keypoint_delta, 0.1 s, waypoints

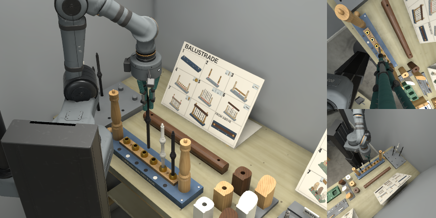R -66 933 1186, -1 100 2, 60 -1 80, 10. Base. Camera 2083, -1 63 78, 100 1 0

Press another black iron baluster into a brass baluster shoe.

R507501485509500501497500485 B500499500
